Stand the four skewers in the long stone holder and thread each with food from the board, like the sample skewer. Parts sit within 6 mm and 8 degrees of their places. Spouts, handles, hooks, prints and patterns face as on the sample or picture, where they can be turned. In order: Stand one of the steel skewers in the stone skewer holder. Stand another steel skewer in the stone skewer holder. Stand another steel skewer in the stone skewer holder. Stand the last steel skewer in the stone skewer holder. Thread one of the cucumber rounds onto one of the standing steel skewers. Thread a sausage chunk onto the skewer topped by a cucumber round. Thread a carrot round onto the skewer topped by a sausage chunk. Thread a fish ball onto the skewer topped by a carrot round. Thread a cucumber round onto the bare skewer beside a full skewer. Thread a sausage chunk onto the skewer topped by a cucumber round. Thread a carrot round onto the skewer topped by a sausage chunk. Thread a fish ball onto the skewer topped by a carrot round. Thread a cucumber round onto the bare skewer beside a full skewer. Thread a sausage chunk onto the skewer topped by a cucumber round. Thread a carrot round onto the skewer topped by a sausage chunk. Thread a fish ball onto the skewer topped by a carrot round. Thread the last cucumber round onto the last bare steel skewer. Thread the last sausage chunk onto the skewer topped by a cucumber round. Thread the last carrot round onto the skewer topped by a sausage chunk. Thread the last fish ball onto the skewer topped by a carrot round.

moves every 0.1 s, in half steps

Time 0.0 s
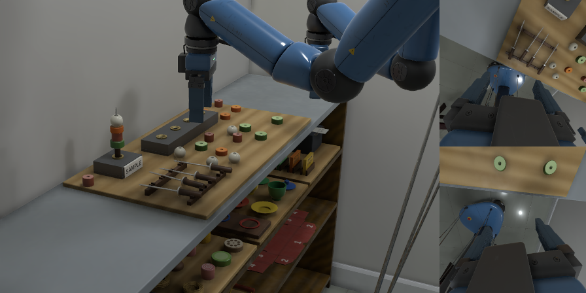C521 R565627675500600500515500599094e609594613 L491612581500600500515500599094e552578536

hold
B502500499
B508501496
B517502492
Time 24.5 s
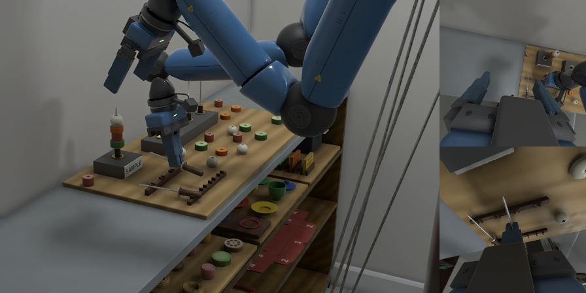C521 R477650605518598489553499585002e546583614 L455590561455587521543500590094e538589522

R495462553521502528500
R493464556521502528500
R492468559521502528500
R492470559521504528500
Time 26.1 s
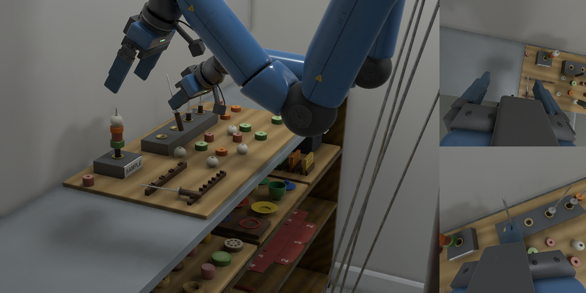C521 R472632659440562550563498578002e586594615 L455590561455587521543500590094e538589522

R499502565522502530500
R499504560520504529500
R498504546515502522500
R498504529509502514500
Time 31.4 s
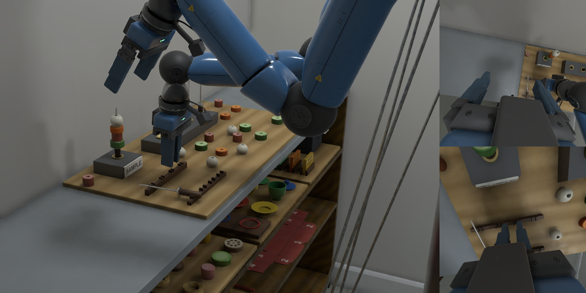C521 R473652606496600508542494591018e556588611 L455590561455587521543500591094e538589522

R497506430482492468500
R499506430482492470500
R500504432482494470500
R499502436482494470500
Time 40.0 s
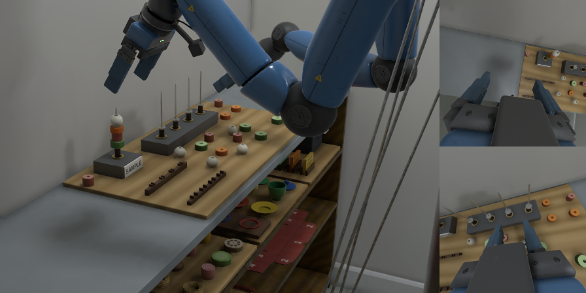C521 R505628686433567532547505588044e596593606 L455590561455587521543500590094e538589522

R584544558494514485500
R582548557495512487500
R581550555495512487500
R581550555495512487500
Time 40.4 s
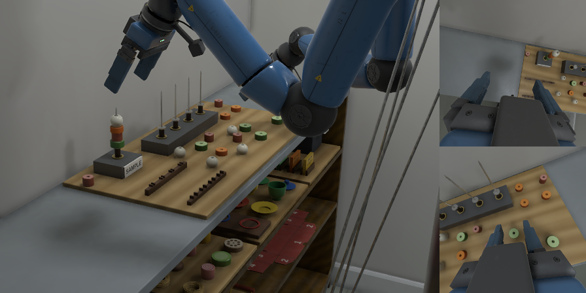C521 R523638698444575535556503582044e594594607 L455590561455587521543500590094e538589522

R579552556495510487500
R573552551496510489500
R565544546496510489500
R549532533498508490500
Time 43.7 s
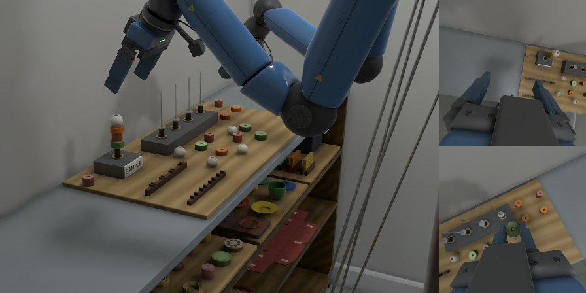C521 R504622705457582537565500576030e582593624 L455590561455587521543500591094e538589522

R414456499
R420472509
R441486514
R464496512
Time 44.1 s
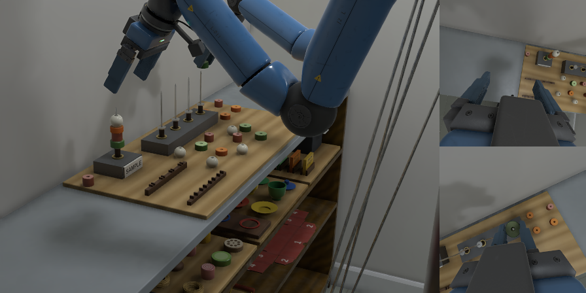C521 R488616707457582537565500576030e571590632 L455590561455587521543500591094e538589522

R485500506
hold
hold
hold
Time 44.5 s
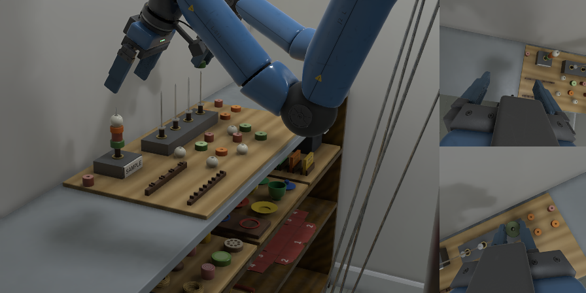C521 R487617707456582537565500576030e569590633 L455590561455587521543500590094e538589522

R501506502
R501514502
R500520500
R500520500
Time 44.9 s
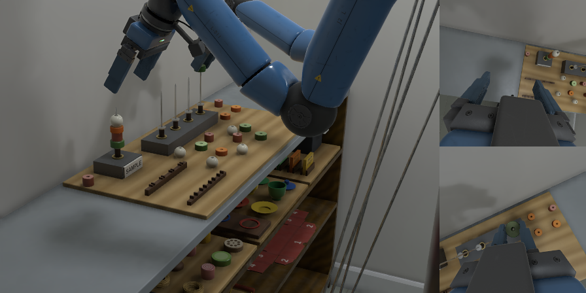C521 R487620707456582537565500576030e570590633 L455590561455587521543500590094e538589522

R502524499
R504534499
R502552499
R500564500
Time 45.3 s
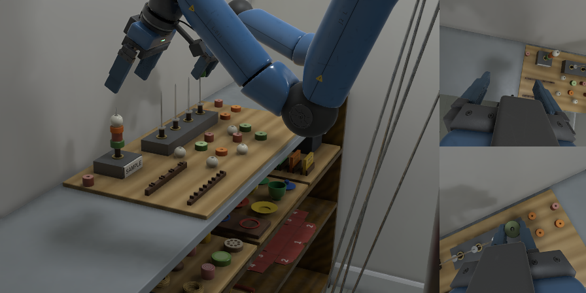C521 R487627707456581538565500576030e571590632 L455590560454586521543500590094e538589522

R500568500
R502566499
R502562499
R502556499
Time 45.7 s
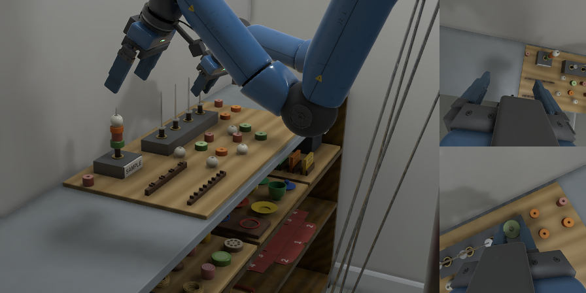C521 R487639707456581538565500576030e572591631 L455590561455587521543500590094e538589522

R502544499
R502532499
R502520499
hold
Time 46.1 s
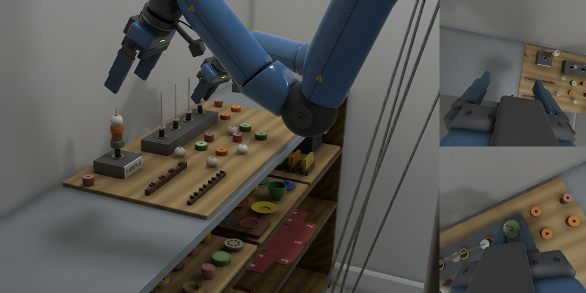C521 R487643707456581538565500576030e572591631 L455590561455587521543500590094e538589522

hold
hold
R502504499499500498516
R500502500
hold
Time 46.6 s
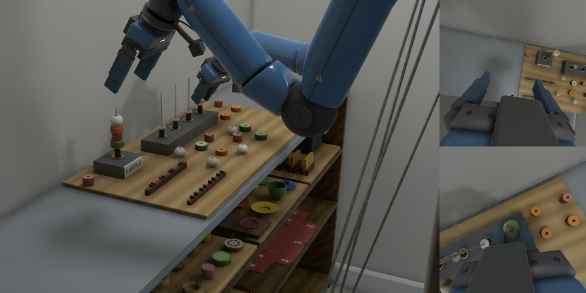C521 R488643707456582538565500576030e572591631 L455590561455587521543500590094e538589522

R500500500
hold
hold
hold
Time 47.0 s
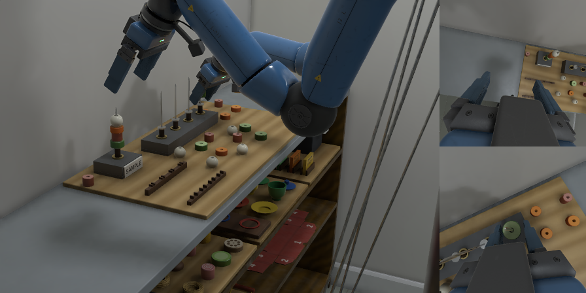C521 R487643707456582537565500576046e572591631 L455590561455587521543500590094e538589522

hold
R500500500
hold
hold
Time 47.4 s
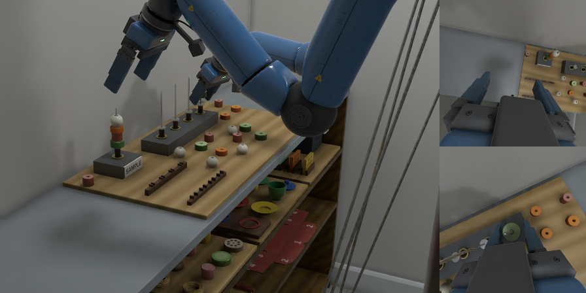C521 R487643707456582537565500576046e571591631 L455590561455587521543500590094e538589522

hold
R500488500
R500476500500500500482
R502474499
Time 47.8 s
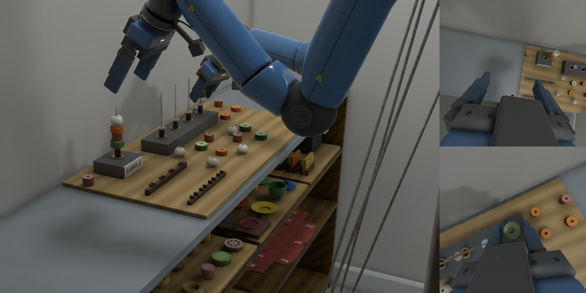C521 R487641707457582537565500576046e572591631 L455590561455587521543500590094e538589522

R500476500
R500484500
hold
hold
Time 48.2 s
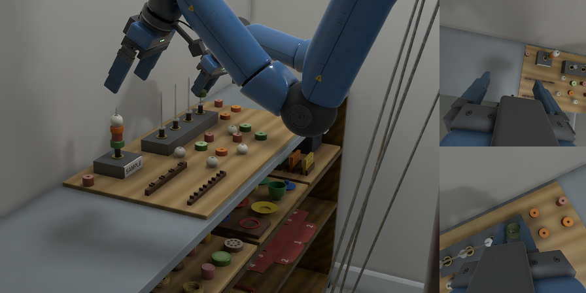C521 R487637707457582537565500576030e572591631 L455590561455587521543500590094e538589522

hold
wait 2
R500506500
R500516500
R502526499
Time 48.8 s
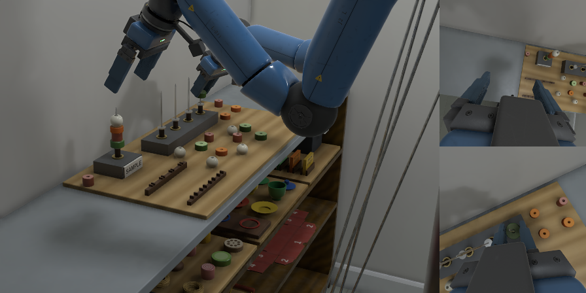C521 R487639707456581538565499576030e571591631 L455590561455587521543500590094e538589522

R502534499
R502534499
R502528499
hold
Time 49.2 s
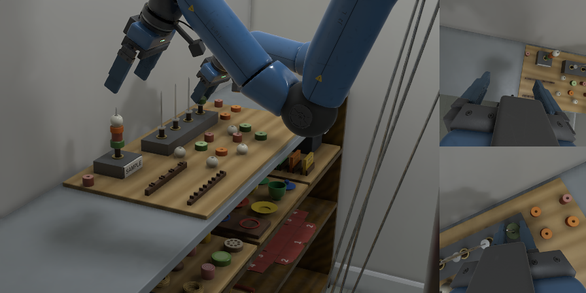C521 R487643707456581538565500576029e572591631 L455590561455587521543500590094e538589522

R502512499
hold
hold
R500504500497500499516
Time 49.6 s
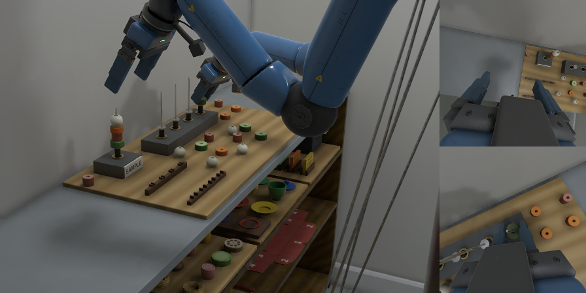C521 R487643707456581538565500576029e572591631 L455590561455587521543500590094e538589522

R500502500
R501502502500500500500
hold
hold
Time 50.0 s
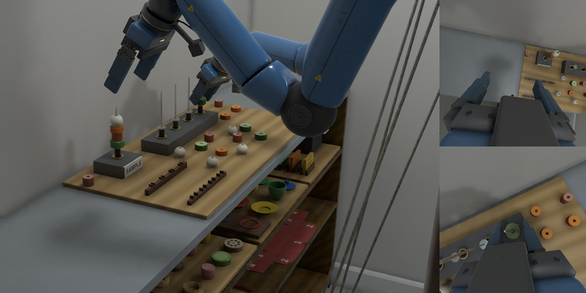C521 R487644707456582537565500576045e572591631 L455590561455587521543500590094e538589522

R500498500
hold
hold
hold
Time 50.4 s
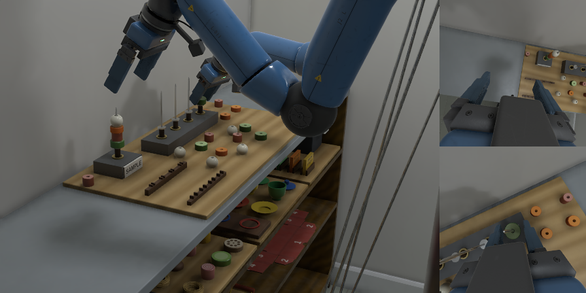C521 R487644707456582537565500576045e572591631 L455590561455587521543500590094e538589522

hold
hold
hold
hold
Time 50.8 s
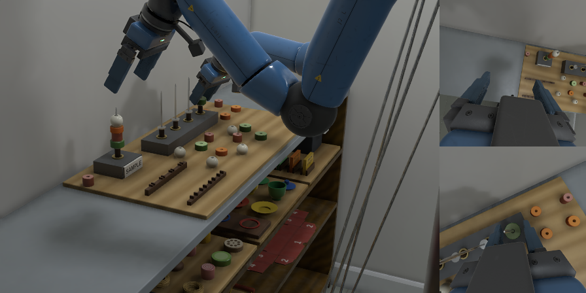C521 R487644707456582537565500576045e572591631 L455590561455587521543500590094e538589522

hold
hold
R510498492
R521494481
R538492471
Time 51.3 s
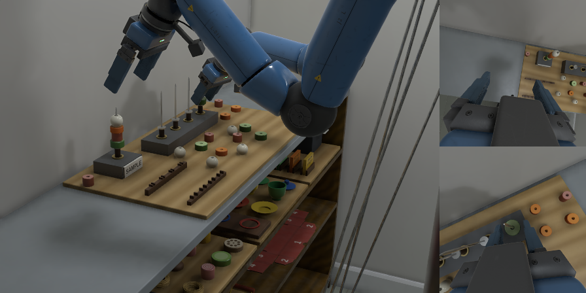C521 R489643706456582537565500576045e574591629 L455590561455587521543500590094e538589522

R553490469500500500488
R548492492500502500500
R535494525
R519500561500504500500
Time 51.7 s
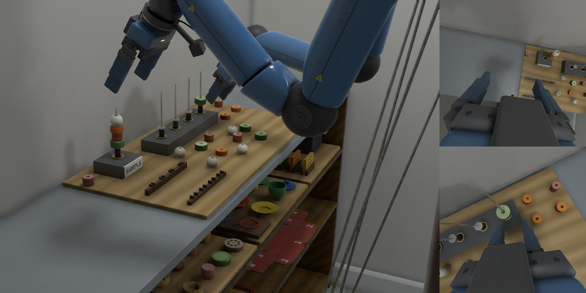C521 R500641704456582538565500576033e580593624 L455590561455587521543500590094e538589522

R506506588
R502512600499504498500
R502516600499506498500
R504520599500506500500
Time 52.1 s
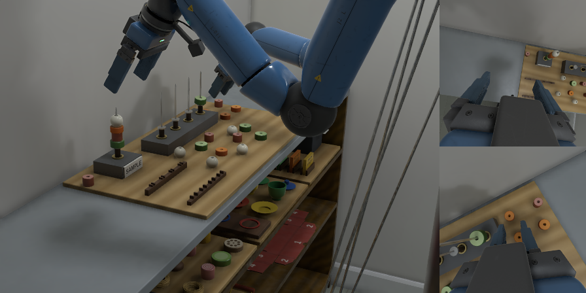C521 R500644725458582539568500573033e572589638 L455590561455587521543500590094e538589522

R506524594500506500500
R505524586
R501524577502504499500
R502518557
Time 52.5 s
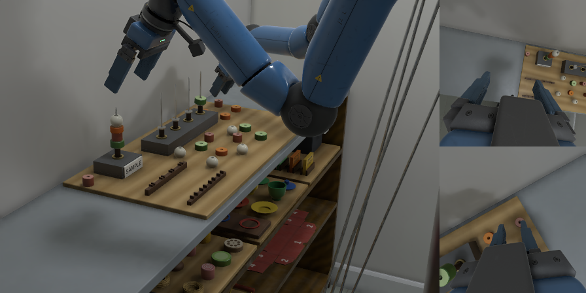C521 R501649745460582540570500571033e565580655 L455590561455587521543500590094e538589522

R501512532500502500500
R501504513
hold
hold
